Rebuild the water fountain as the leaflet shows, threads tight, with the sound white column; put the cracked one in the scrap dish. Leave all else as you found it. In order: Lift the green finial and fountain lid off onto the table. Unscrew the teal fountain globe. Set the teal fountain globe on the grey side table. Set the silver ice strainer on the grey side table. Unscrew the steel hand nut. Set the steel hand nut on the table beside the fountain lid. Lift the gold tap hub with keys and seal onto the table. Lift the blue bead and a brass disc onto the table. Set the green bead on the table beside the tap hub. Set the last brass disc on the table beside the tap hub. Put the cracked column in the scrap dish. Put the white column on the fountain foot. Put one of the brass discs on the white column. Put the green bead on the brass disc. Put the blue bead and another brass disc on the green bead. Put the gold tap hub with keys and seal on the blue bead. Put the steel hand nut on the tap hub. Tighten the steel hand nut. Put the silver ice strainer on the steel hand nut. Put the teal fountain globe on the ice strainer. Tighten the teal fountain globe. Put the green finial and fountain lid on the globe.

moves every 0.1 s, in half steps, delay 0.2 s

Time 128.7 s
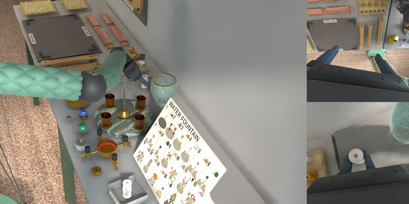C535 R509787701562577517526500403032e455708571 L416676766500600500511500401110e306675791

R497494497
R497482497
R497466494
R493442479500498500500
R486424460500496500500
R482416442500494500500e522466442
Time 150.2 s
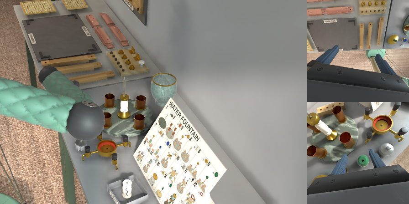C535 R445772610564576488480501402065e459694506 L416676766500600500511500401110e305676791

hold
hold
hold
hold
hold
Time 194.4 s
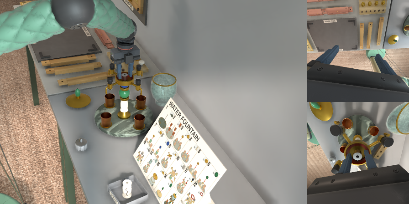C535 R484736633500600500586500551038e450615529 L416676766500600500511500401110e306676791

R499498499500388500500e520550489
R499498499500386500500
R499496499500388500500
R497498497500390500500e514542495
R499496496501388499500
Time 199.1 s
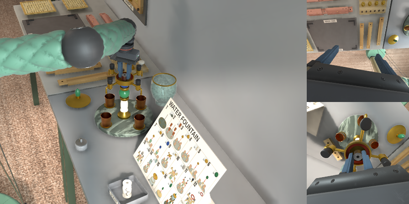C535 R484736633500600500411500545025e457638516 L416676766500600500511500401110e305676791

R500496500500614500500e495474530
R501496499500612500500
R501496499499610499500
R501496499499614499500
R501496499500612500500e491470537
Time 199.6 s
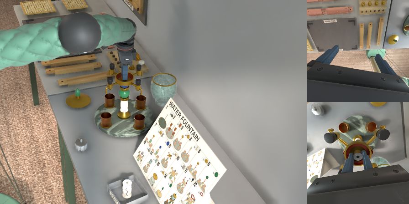C535 R484736633499600500493500600025e455629520 L416676766500600500511500401110e305676791

R500496497500612500500
R500496497499610499500
R500496497499604499513
R500496497499566499500
R500496497500526500500
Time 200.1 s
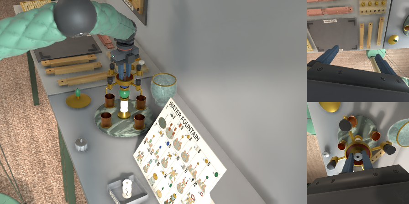C535 R484736633499600501577500564025e451619526 L416676766500600500511500401110e305676791

R499498496500504500500
R499498496500492500500
R497496497500452500500
R497496497500412500500
R497498497501390499500e521550488
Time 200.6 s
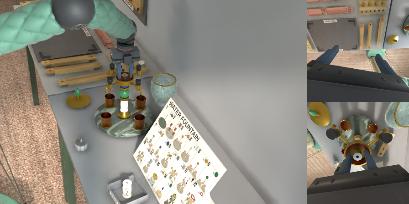C535 R484737633500600500595500531038e450616528 L416676766500600500511500401110e306676791

R497498497501390499500
R499496499499388499500
R499498499499388499500
R499498499500388500500
R499498496500388500500e514544495
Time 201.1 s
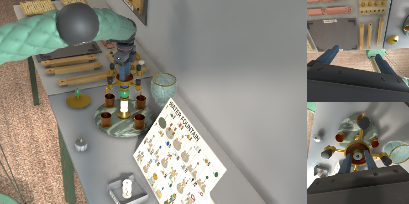C535 R484736633500600500531500595038e454626522 L416676766500600500511500401110e305676791

R497498497500388500500
R496496499500388500500
R497498497500388500500e513542499
R500498497500388500500
R497498497501386501500e510534502
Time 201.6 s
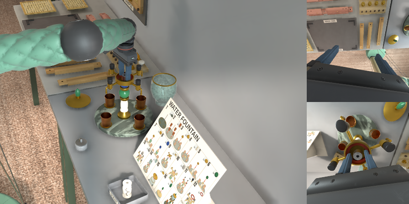C535 R484736633500600499433500575038e457635517 L416676766500600500511500401110e305676791

R497498497501388501500
R499496499501388499500
R499498499501386499500e508534506
R497496497500388500500
R497496497500386500500
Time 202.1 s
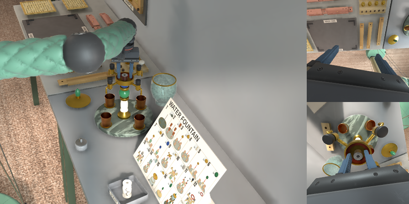C535 R484737633500600500402500480038e458643514 L416676766500600500511500401110e305676791

R497498497500388500500e507526507
R499498499500390500500
R499496499500388500500
R497498497500388500500e507528510
R497496497501386499500
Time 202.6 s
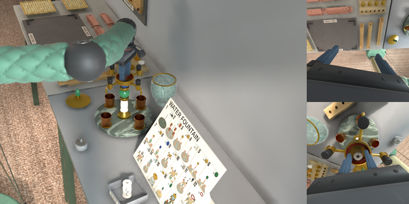C535 R484736633500600500468500405038e459648512 L416675766500600500511500401110e305676791

R497496497501388499500
R499498496500390500500e505522511
R499498499499400499462
R499498499499434499500
R497498497500472500500
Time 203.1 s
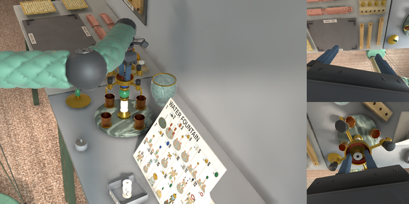C535 R484736633500600500564500423038e460653511 L416676766500600500511500401110e305676791

R497496497500492500500
hold
hold
hold
hold
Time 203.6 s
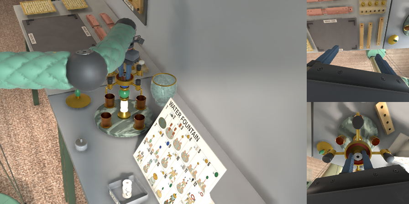C535 R484737633500600500584500446025e460654511 L416676766500600500511500401110e305676791

R497496497500546500500
R497496497500592500500e501492516
R497496497500610500500
R497496497500614500500
R497496497500612500500e501490518
R499496499500612500500
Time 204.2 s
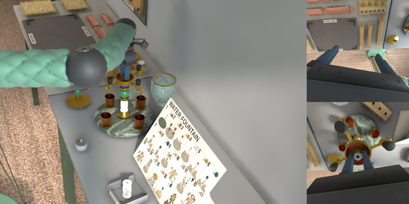C535 R484737633500600500545500411025e460652511 L416676766500600500511500401110e305676791

R499496499501614499500e501490518
R499496499501612499500
R499496499500612500500e500484520
R499496499501612499500
R499496499501612499500
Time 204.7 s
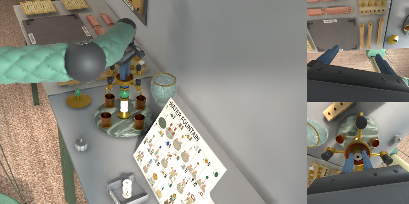C535 R484737633500600500445500416025e459648513 L416676766500600500511500401110e305676791

R499496499501612499500e500486520
R499496499501614499500
R499496499501612499500e498480524
R499496499501612499500
R499496499500614500500
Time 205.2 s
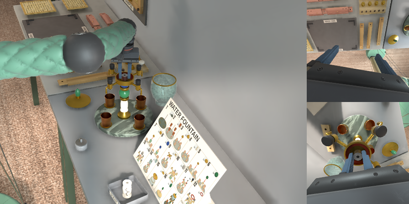C535 R484737633500600500400500505025e458642515 L416676766500600500511500401110e305676791

R499496499500616500500e497478525
R500496500500614500500
R500496500500614500500
R500496500501614499500e495476530
R500496497500612497500
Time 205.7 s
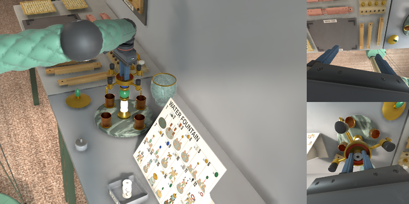C535 R484737633500600500445500583025e456634518 L416676766500600500511500401110e305676791

R500496497500612500500
R500496497500612500500e492472535
R500496497500614500500
R500496497499614499500
R500496497499604499513
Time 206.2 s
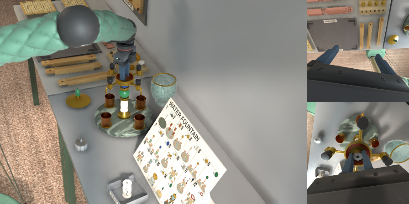C535 R484737633500600500553500585025e454625523 L416676766500600500511500401110e305676791

R500496497500568500500
hold
hold
R497496497499492499500
R497496497499454499500
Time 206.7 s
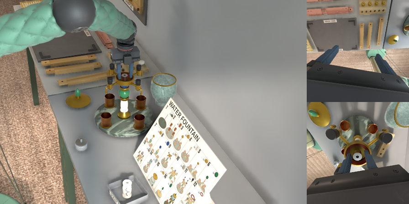C535 R485737633500600500596500529038e451617527 L416676766500600500511500401110e306676791

R496498499500412500500e518542493
R497500497500390500500
R499498499500388500500
R499498496500388500500
R499496496500388500500e516546493
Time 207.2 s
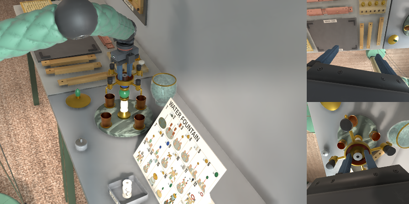C535 R484737633500600500567500574038e453622524 L416676766500600500511500401110e305676791

R497496497500386500500
R497496500501386499500
R499498499501388499500e514544497
R499498496500388500500
R497498497500390500500e511536503
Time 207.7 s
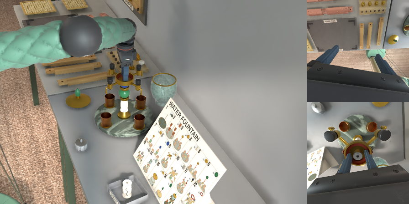C535 R484737633500600500469500595038e456633518 L416676766500600500511500401110e305676791

R497498497500388500500
R499496499500386500500
R499498499500386500500e510538504
R497498497500388500500
R497498497500386500500e507528504
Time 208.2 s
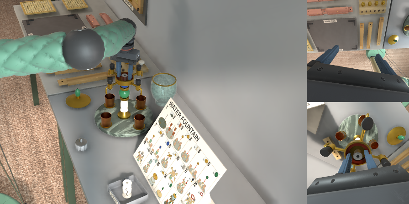C535 R484737633500600500402500522038e458641515 L416676766500600500511500401110e305676791

R499496499500388500500
R499496499500388500500
R497498497500388500500e507530504
R499498496500388500500
R497498497500388500500e506522509
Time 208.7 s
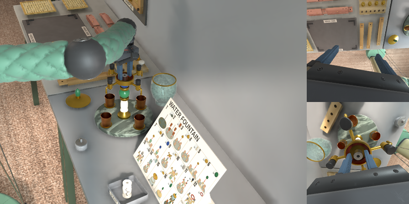C535 R484737633500600500425500434038e459647513 L416676766500600500511500401110e305676791

R497498497500386500500
R499496499500386500500
R499498499500390500500e506524509
R499498499500390500500
R497496497500400500462
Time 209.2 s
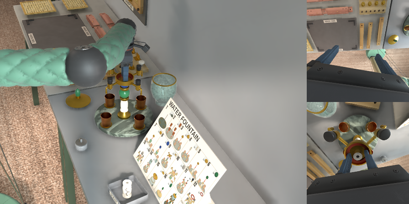C535 R484737633500600500519500402038e460652511 L416676766500600500511500401110e305676791

R497498497500436500500
R497496497500472500500
hold
hold
hold
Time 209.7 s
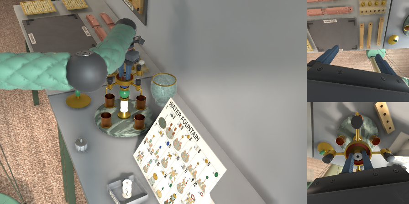C535 R484737633500600500584500446025e460655511 L416676766500600500511500401110e305676791

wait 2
R499498499500546500500e503498517
R499498499500592500500
R499498499500612500500e501488518
R499498499500614500500
R499498499500614500500
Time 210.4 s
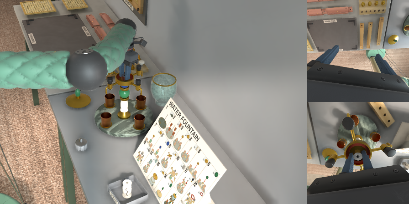C535 R484737633500600500563500422025e460654511 L416675766500600500511500401110e305676791

R499498499500612500500e501490518
R499498499500612500500
R499498499500614500500
R499498499500614500500e500486517
R499498499500612500500
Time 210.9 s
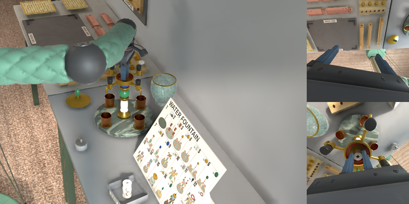C535 R484737633500600500464500407025e459649512 L416676766500600500511500401110e305676791

R499498499500612500500
R499498499500612500500e500486520
R499498499500612500500
R499498499500610500500
R499498499500612500500e498482524
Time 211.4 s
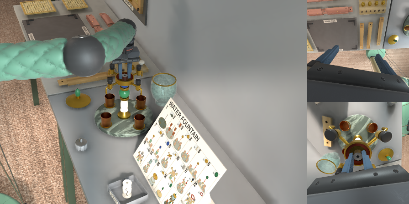C535 R484737633500600500403500474025e458643514 L416676766500600500511500401110e305676791

R499498499500612500500
R499498499500612500500
R499498499500614500500e497478525
R499498499500614500500
R499498499500614500500
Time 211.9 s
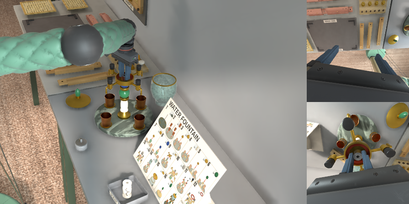C535 R484737633500600500429500570025e457637517 L416676766500600500511500401110e305676791

R499498499500612500500e495476530
R499498499500612500500
R499498499500614500500
R500498497500612500500e492474535
R500498497500610500500
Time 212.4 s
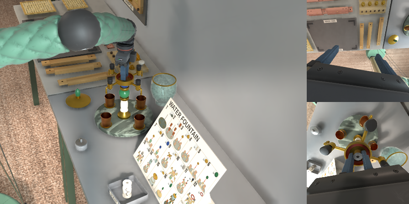C535 R484737633500600500525500597025e455627521 L416676766500600500511500401110e305676791

R500498497500604500500
R500498497500566500500
R500496497500524500500
hold
hold
